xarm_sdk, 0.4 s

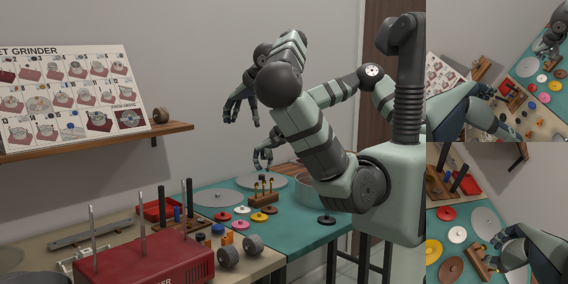R 546 -21 156, 0 -1 -100, 99 15 0, 21, tips 13 23 104, 20 56 105, 5 56 105, -8 34 55. L 401 212 370, 0 0 -100, -100 0 0, 81, tips 13 10 103, 18 -89 104, 3 -89 105, -11 -90 102. Base. Camera -404 984 573, 75 -62 -23, -64 -77 -2
right.set_servo_cartesian([546.5, -20.5, 156.1, -179.8, 0.4, 98.6])
right.set_gripper_position(217)
right.move_thumb(12.6, 22.9, 104.5)
right.move_index(19.6, 56.3, 105.3)
right.move_middle(5.0, 55.8, 105.1)
right.move_ring(-8.4, 33.7, 55.0)
left.set_servo_cartesian([400.9, 211.6, 369.5, 179.9, 0.1, -90.0])
left.set_gripper_position(850)
left.move_thumb(12.6, 10.3, 103.3)
left.move_index(17.7, -89.0, 104.3)
left.move_middle(3.3, -89.5, 105.3)
left.move_ring(-10.6, -90.1, 102.1)
base.move(0.0, 0.0, 0.0)

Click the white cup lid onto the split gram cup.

right.set_servo_cartesian([580.5, 46.0, 106.1, -180.0, 0.5, 96.7])
right.set_gripper_position(214)
right.move_thumb(13.2, 22.8, 104.5)
right.move_index(19.6, 56.4, 105.3)
right.move_middle(5.0, 55.9, 105.1)
right.move_ring(-8.4, 33.7, 55.1)
left.set_servo_cartesian([401.3, 212.2, 369.2, 179.9, 0.1, -90.0])
